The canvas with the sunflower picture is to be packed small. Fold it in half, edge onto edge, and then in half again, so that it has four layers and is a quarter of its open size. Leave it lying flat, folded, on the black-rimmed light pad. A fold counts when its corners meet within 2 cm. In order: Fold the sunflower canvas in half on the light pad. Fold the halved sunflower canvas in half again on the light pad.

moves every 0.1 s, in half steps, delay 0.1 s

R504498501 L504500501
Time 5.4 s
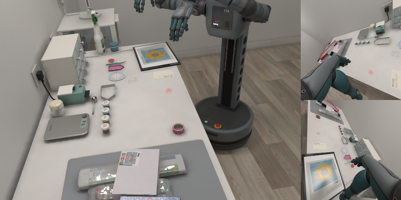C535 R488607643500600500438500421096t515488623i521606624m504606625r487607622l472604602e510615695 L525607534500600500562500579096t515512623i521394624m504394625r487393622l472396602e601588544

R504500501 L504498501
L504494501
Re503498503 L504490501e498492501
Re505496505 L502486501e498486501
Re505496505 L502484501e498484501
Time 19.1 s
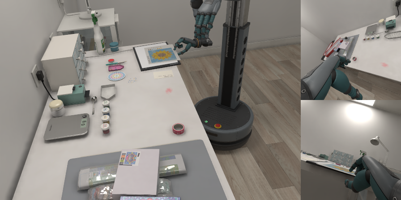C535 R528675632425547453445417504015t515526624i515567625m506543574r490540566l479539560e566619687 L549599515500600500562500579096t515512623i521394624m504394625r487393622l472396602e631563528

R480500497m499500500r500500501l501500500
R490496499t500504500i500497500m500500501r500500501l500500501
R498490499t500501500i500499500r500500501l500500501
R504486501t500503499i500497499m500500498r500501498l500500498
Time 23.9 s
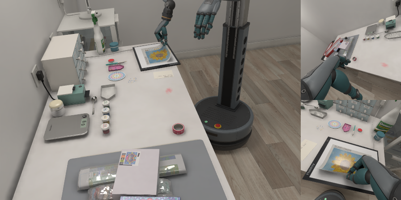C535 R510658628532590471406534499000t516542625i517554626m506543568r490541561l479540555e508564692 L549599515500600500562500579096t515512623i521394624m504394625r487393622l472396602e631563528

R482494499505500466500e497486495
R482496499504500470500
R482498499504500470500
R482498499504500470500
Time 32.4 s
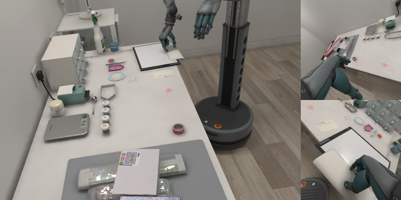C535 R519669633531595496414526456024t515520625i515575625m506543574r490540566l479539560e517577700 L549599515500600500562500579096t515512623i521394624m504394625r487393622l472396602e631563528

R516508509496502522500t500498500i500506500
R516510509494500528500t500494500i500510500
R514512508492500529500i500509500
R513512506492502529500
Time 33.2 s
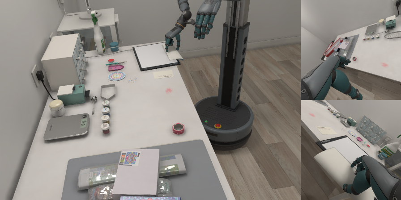C535 R522673635491599486411485456038t515512625i515588625m506543574r490540566l479539560e544593709 L549599515500600500562500579096t515512623i521394624m504394625r487393622l472396602e631563528

R508510502493500531500t501511499i501488500m500500497r500500497l500500497
R508506500495500519500t501511499i501487500
Ri501490500m500500497r500500497
Ri500493500m500500497r500500497l500500498
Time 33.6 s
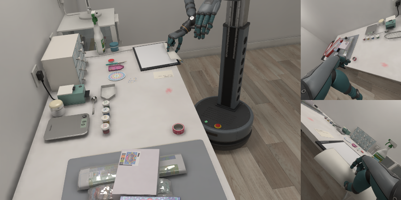C535 R522674635470593480417464457025t516521624i515580625m506543572r490540564l479540557e555598709 L549599515500600500562500579096t515512623i521394624m504394625r487393622l472396602e631563528

Ri500495500m500500497l500500498
Ri500496500m500500497r500501497l500500498
Rt499500500r499501499l500501499
R501504504t499499500m500501500
R496500505501490488500t499498501i500497500m500500502r500500502l500500502
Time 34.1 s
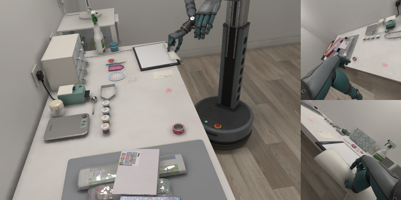C535 R522674634470593480417464458021t516525624i515578626m506544568r490541560l479540554e555598709 L549599515500600500562500579096t515512623i521394624m504394625r487393622l472396602e631563528

R492494506503480476500t500496501m500500504r500499504l501498503
R492494506504478472500t500495501m500500505r500499505l501499503
R493494504506478477500t500498500i500497500m500500504r500500504l500499503
R494496500516480486500i500497500m500500503r500500502l500500502
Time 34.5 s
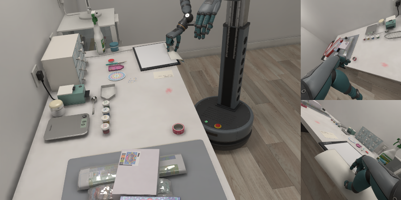C535 R521673635484596478419475448024t515521625i515577626m506544572r490540564l479539557e544591710 L549599515500600500562500579096t515512623i521394624m504394625r487393622l472396602e631563528

R495496496526480495500t500502500i500497500r500500501
R499496498532480498500t500504500i500498500
R499496498532480498500t500508499i501494499m500500498r500500499l500500499
R499498498532480498500t500512497i501489498m500500497r500500497l501500497
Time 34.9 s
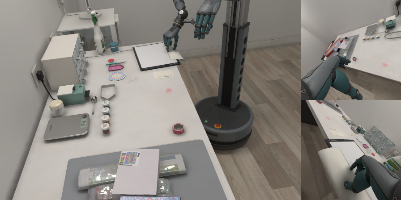C535 R520672635491599493427489433022t515521625i515574625m506544574r490540566l479539559e531585707 L549599515500600500562500579096t515512623i521394624m504394625r487393622l472396602e631563528

R499498498529482500500t500511497i501488498m500500497
R502500501519488499500m500500497r500500497l501501497
Rm500500497r500500497l501501497 L504498501
Rt500499501i500499500m500500497
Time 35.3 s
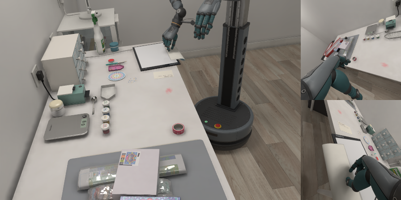C535 R519671634491599511435502424005t515533622i516564624m507543571r490540563l479539556e524585702 L549599515500600500562500579096t515512623i521394624m504394625r487393622l472396602e631563528

Rt500498502i500501501m500500497r500500497l500500498
Rt500497502i500503501r500501498l499501499
Rr500502500l500501500
R503502503500500500500m500500502r500501502l500500502
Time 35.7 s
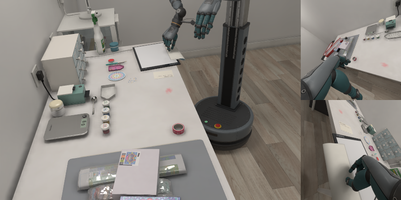C535 R519671635491599511436503423006t515532623i516563624m507544567r490540559l479540553e523585702 L549599515500600500562500579096t515512623i521394624m504394625r487393622l472396602e631563528

R499506502492500506500m500500503l500499503
R496508499485500510500t500499500i499502501m500500503r500499503
R492506500490502507500m500500503l500500502
R486508498i499503501
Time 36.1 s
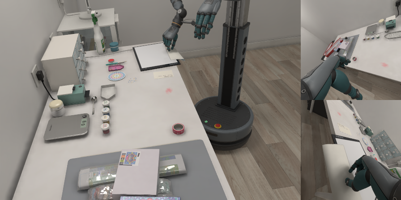C535 R519671634487599505436496423009t515530624i516564624m507543569r490541562l478540556e526585704 L549599515500600500562500579096t515512623i521394624m504394625r487393622l472396602e631563528

R478508496499504502500t500501500r500500501l501500502
R474508497499506502500m499500502r500500501
R474508497499506502500i500503501
R475508499499504502500r500500501
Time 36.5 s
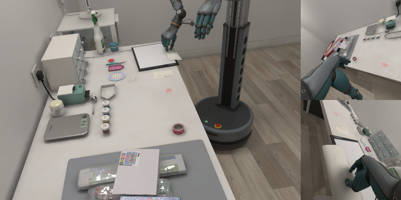C535 R516671633486599504434494425010t515528624i515564624m507543571r491540564l479540558e526586703 L549599515500600500562500579096t515512623i521394624m504394625r487393622l472396602e631563528

R475508499499504502500
R479510500
R485510502499502502500
hold
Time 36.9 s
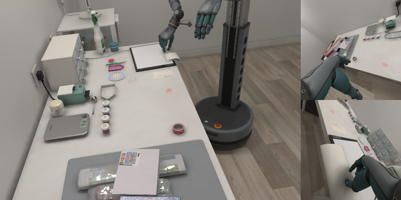C535 R512671632486599505432494427013t515527624i516567625m506543573r491540564l479540558e525586702 L549599515500600500562500579096t515512623i521394624m504394625r487393622l472396602e631563528

Rt499503500
hold
hold
R497506503505498495500
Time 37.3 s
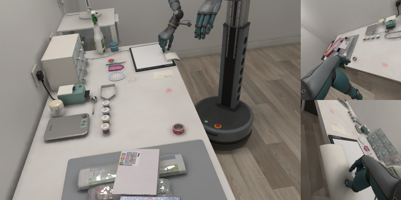C535 R512671632486599505431494427014t516526624i516567625m506543573r491540564l479540558e524586702 L549599515500600500562500579096t515512623i521394624m504394625r487393622l472396602e631563528

R501502504513494489500
R503498505516494486500
R509496507516492486500
R509498507512482493500
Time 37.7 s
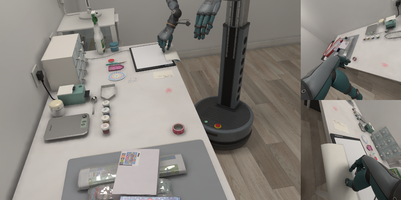C535 R512670632493599513434505425011t515529624i515568625m506543573r491540564l479540558e520584700 L549599515500600500562500579096t515512623i521394624m504394625r487393622l472396602e631563528

R505498505508472500500
R502500507507470506500t500494500i500503500m500500502r499500502l500499501
R501500504505468505500i499504500
R501498504505468505500l500500501
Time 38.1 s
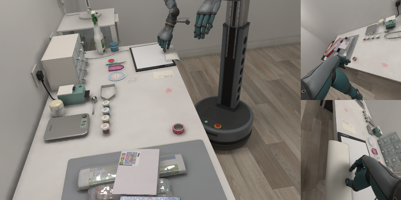C535 R512670633490598519448511415012t515528624i516568625m506543573r490540565l479539559e516580698 L549599515500600500562500579096t515512623i521394624m504394625r487393622l472396602e631563528

R499498504503468505500i499504500
R499500502499468504500i500502500
R499500504498470501500
R498500506496470501500i500499500
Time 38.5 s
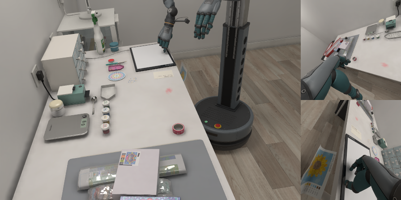C535 R511670634482597517470511405019t515523624i515572625m506543575r490540566l479539560e514575697 L549599515500600500562500579096t515512623i521394624m504394625r487393622l472396602e631563528

R497502503492470500500
R497504503484476498500
R498504506481484495500
R498504506489492495500
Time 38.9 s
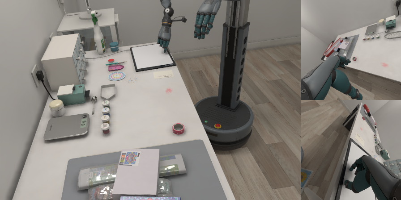C535 R510670634480598506491504400018t515523624i515571625m506543575r490540566l479539560e511570695 L549599515500600500562500579096t515512623i521394624m504394625r487393622l472396602e631563528

R493502502497500497500
R485502500498506499500
R478502498t500499500
R478504496499506502500
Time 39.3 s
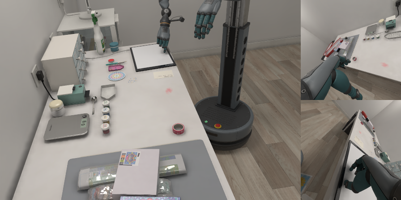C535 R509671634483599500494499400019t516523624i515571625m506543575r490540566l479539560e511569695 L549599515500600500562500579096t515512623i521394624m504394625r487393622l472396602e631563528

R482504497499506502500
R488504499t498499500
Rt499504500i501496500m500500499r500500499
Rt499509499i501492499m500500497r500500497l500500497
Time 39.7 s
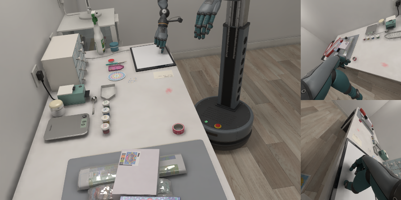C535 R506671633483599501491500400020t517522624i515571625m506543575r490540566l479539560e511570695 L549599515500600500562500579096t515512623i521394624m504394625r487393622l472396602e631563528

Rt499511498i501489498l501500497
Rt500507499i501494499m500500497r500500497
Rt500502500i500499500m500500497r500500497l501501498
Rt500498501i499503501m500500497l500500498e496500493
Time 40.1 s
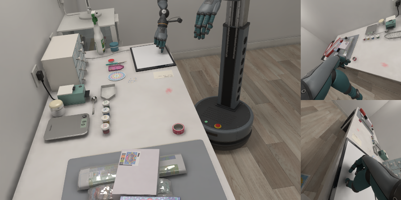C535 R505671633483598501491499400008t515530623i516563624m506543571r490540563l479539557e511570695 L549599515500600500562500579096t515512623i521394624m504394625r487393622l472396602e631563528

Rt500497501i499504501m500500497r500501497l500500498
Rt500495501i499505501m500501499r500501499l500500499
Rm500501501r500501500l500500501e499500498
Rt500495501m500500502r500500502
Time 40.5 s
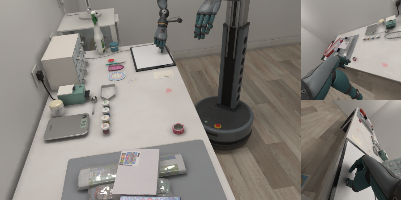C535 R505671633482598501491499400009t515530623i516564624m506543568r490541560l479540555e511569694 L549599515500600500562500579096t515512623i521394624m504394625r487393622l472396602e631563528

Ri500505501m500500502l500500502
Rt500496501m500500502r500499502
R503496503500500500500m500500502l501500501 L504500501
R512480503502492499500m500500502r500500502l501500501 L510500503
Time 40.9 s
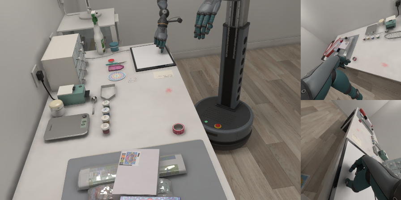C535 R505671633482598501491499400011t515528623i516566625m506544570r490541562l478540557e510569694 L549599515500600500562500579096t515512623i521394624m504394625r487393622l472396602e631563528

R520466502503486497500m500500502r500500502l500500502e485456486 L515500504
R532462503503482497500m500500502r500500502l500500502 L520498503
R545466504505478495500m500500502r500500502 L522500504
R555474503505476495500e502478501 L521500506e507502498
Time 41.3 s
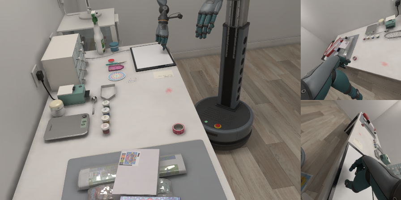C535 R509665633484599501501501400017t515525624i516570625m506543573r490540565l478540558e507561691 L551599516500600500562500579096t515512623i521394624m504394625r487393622l472396602e634563528

R565484504505474495500m500500501e505496505 L522500504e515500498
R578496503504472495500 L524498505
R585506507506472493500 L524498505
R584512505505474495500 L521500506
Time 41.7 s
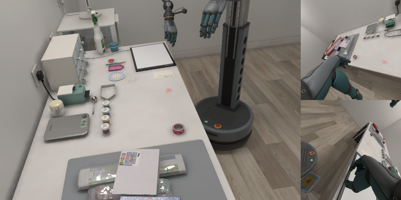C535 R523662634487599503520505402017t515525624i516570626m506543574r490540566l478540559e507558690 L556599517500600500562500579096t515512623i521394624m504394625r487393622l472396602e638563528

R579516505505476495500 L521502506
R579522507505478495500 L519500505
R578526509505476497500 L520498503
R580528510505474495500 L520500503
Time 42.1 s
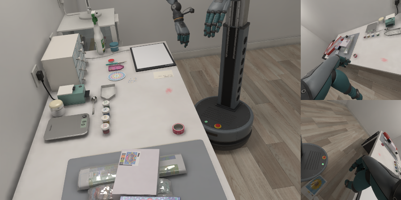C535 R541666635491599505538508408017t515525624i516570626m506543574r490540566l478540559e511569695 L560599518500600500562500579096t515512623i521394624m504394625r487393622l472396602e642563528

R576528509505476495500 L519500505
R568528509504478495500 L517500505
R558526508503480497500 L515500504
R538518506502486499500 L512500503
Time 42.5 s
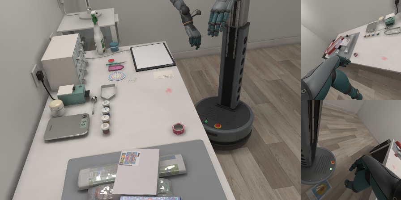C535 R558672637493599508554510416017t515525624i516570626m506543574r490540566l478540559e518583698 L563599519500600500562500579096t515512623i521394624m504394625r487393622l472396602e645563529

R515506504
hold
hold
hold
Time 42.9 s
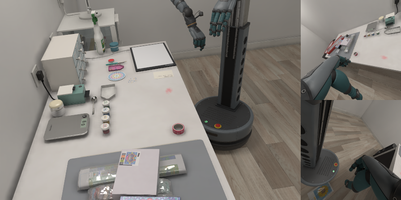C535 R563674638493599508559511420017t515525624i516570626m506543574r490540566l478540559e520587698 L565599519500600500561500579096t515512623i521394624m504394625r487393622l472396602e646563529

hold
R502500501
R502504501 L502502501
R502510501e499510498 L502510501e500510500
R502516501e496518499 L502518501e500518500
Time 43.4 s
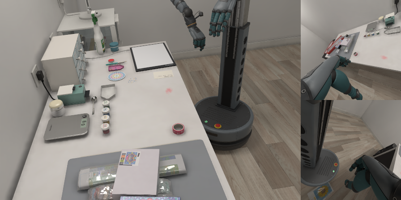C535 R563675638494599508559511420017t515525624i516570626m506543574r490540566l478540559e520587698 L565600519500600500562500579096t515512623i521394624m504394625r487393622l472396602e646563529

R500522500e496524499 L502524501e498524499
R499528502e498528499 L502526501e498530499
R501536502e500534500 L501534502e498536499
R502542501e501540498 L501540502e500538500
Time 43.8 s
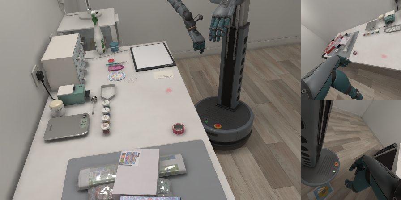C535 R563681638493599508559511420017t515525624i516570626m506543574r490540566l478540559e519592697 L565606519500600500562500579096t515512623i521394624m504394625r487393622l472396602e646569529

R502544501e502544499 L501544502e500540500
R502548501e502546499 L502548501e500544500
R502542501e500542500 L502542501e500542500
R500538500e500540500 L502538501e500540500
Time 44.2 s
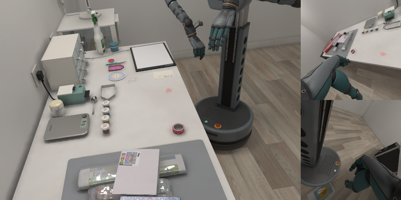C535 R563691638493599508559511420017t515525624i516570626m506543574r490540566l478540559e520602697 L565616519500600500562500579096t515512623i521394624m504394625r487393622l472396602e646578529

R501538502e498538499 L504538501e500540500
R501538502e498538499 L504538501e500540500
R502538501e500540500 L502538501e498540499
R502540501e500540500 L501540502e498540499
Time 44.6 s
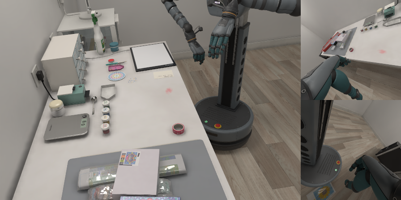C535 R563700638494599508559511420017t515525624i516570626m506543574r490540566l478540559e520611697 L565625519500600500562500579096t515512623i521394624m504394625r487393622l472396602e647587529

R500538500e498538499 L501538502e498538499
R500540500e498540499 L501538502e498540499
R501538502e498540499 L502538501e498540499
R501540502e500542500 L502540501e498542499
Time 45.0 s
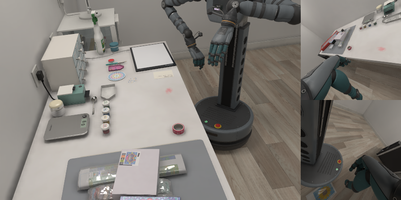C535 R563709638493599508559511420017t515525624i516570626m506543574r490540566l478540559e520620697 L565634519500600500562500579096t515512623i521394624m504394625r487393622l472396602e646595529

R502544501e500544500 L502542501e498544499
R502542501e499542498 L502540501e498544499
R500538500e498538499 L502538501e498540499
R502538501e500538500 L501538502e498538499
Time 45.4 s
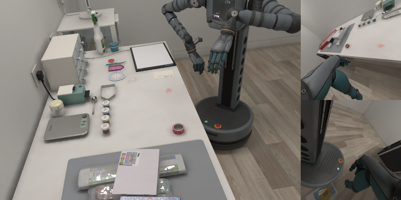C535 R563718638493599508559511420017t515525624i516570626m506543574r490540566l478540559e520629697 L565643519500600500562500579096t515512623i521394624m504394625r487393622l472396602e646605529

R502538501e500538500 L501538502e498538499
R499538502e500538500 L502538501e498538499
R501538502e498538499 L502538501e498538499
R502538501e498538499 L502536501e498540499
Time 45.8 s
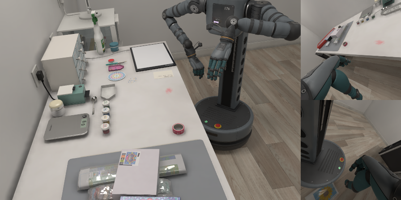C535 R563727638494599508559511420017t515525624i516570626m506543574r490540566l478540559e520638697 L565652519500600500562500579096t515512623i521394624m504394625r487393622l472396602e646613529

R500538500e500538500 L502536501e498538499
R502538501e500538500 L499538502e498538499
R502536501e500538500 L501538502e500538500
R500536500e498538499 L502536501e500538500
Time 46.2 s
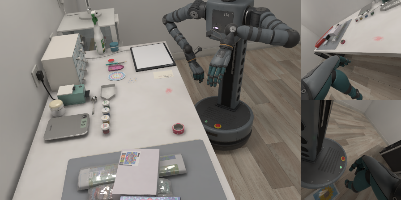C535 R563735638493599508559511420017t515525624i516570626m506543574r490540566l478540559e520646697 L565660519500600500562500579096t515512623i521394624m504394625r487393622l472396602e646622529

R501540502e498540499 L502538501e500540500
R502542501e500542500 L502542501e500542500
R502540501e500540500 L502540501e500540500
R500538500e500538500 L502538501e498540499
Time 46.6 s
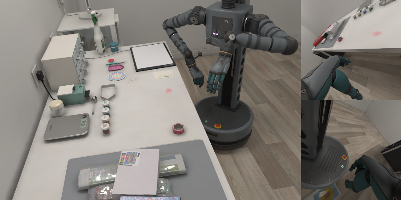C535 R563744638494599508559511420017t515525624i516570626m506543574r490540566l478540559e520655697 L565669519500600500562500579096t515512623i521394624m504394625r487393622l472396602e646631529

R499536502e498536499 L501534502e498538499
R502536501e498538499 L499536502e498538499
R502540501e500540500 L500540500e498540499
R500540500e500540500 L502538501e500540500
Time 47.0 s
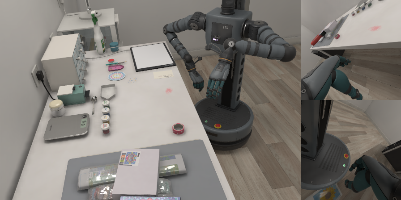C535 R563753638494599508559511420017t515525624i516570626m506543574r490540566l478540559e520664697 L565678519500600500562500579096t515512623i521394624m504394625r487393622l472396602e646640529

R500538500e500538500 L502538501e500540500
R502536501e498536499 L502536501e500536500
R502534501e498536499 L502534501e500536500
R499538502e500538500 L501536502e500538500
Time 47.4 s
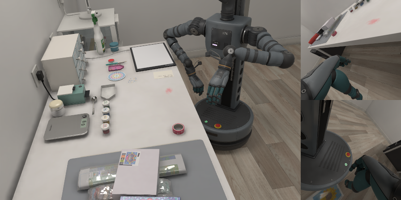C535 R563761638494599508559511420017t515525624i516570626m506543574r490540566l478540559e520673697 L565686519500600500562500579096t515512623i521394624m504394625r487393622l472396602e646648529

R499540502e500538500 L501538502e498540499
R502538501e500538500 L500538500e498538499
R502532501e498536499 L500534500e498536499
R502528501e496532501 L502528501e498534499
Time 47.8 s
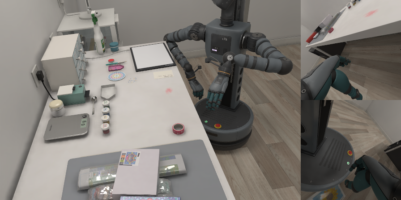C535 R563770638494599508559511420017t515525624i516570626m506543574r490540566l478540559e520681697 L565695519500600500562500579096t515512623i521394624m504394625r487393622l472396602e646657529

R500522500e496526501 L502520501e498528499
R500514500e498516499 L502514501e498518499
R500508500e500508500 L501508502
hold
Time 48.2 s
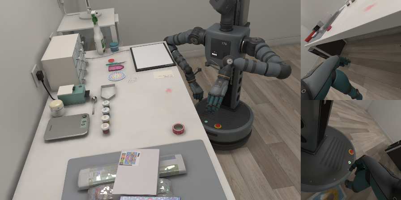C535 R563774638493599508559511420017t515525624i516570626m506543574r490540566l478540559e519687697 L565699519500600500562500579096t515512623i521394624m504394625r487393622l472396602e646663529

hold
hold
R496506499
R481518495505504505500
R458532488511506513500
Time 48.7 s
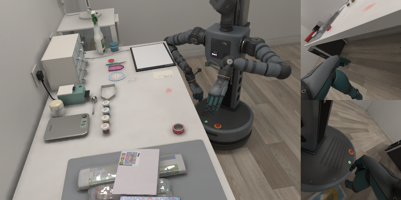C535 R562775638493599508559511420017t515525624i516570626m506543574r490540566l478540559e519687697 L565699519500600500562500579096t515512623i521394624m504394625r487393622l472396602e646663529

R434544482517510519500e514542487
R421552478523512521500e522554481 L500500500
R418550475529514516500e523562469
R423542470531516509500e523566456
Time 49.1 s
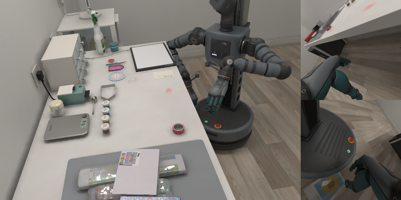C535 R549784635482596522551528419017t515525624i516570626m506543574r490540566l478540559e522696694 L565699519500600500562500579096t515512623i521394624m504394625r487393622l472396602e646663529

R441530467532516496500e521568446
R465516463531512486500e520564435
R487500459528508475500e518556428
R507486454522504467500e516548428
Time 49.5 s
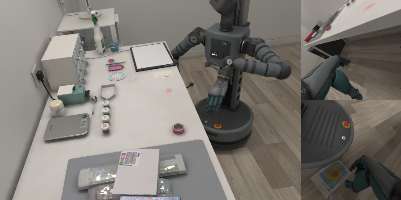C535 R536790628487588546543547423017t515525624i516570626m506543574r490540566l478540559e527710683 L565699519500600500562500579096t515512623i521394624m504394625r487393622l472396602e646663529

R519478455515500463500e515538431
R521474460508496465500e512526441
R519474468504496472500e507516454
R514482479501496482500e504510470
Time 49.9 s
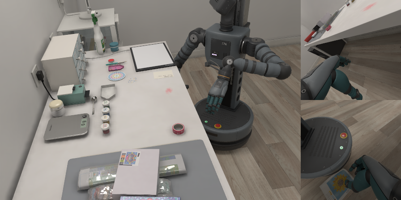C535 R539786618510581557555543429017t515525624i516570626m506543574r490540566l478540559e531718668 L565699519500600500562500579096t515512623i521394624m504394625r487393622l472396602e646663529

R507492491
R502498499
hold
hold
